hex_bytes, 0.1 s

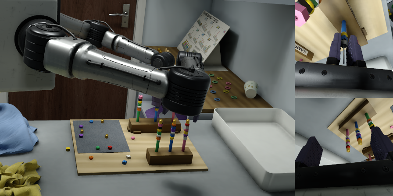R 176 584 1272, 0 100 0, -93 0 37, 94. L 119 693 1590, 0 100 0, 49 0 87, 14. Base. Camera 831, 4 39 92, 99 -11 0

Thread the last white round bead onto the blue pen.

800800800800800800000800800800800800800B7D800800800
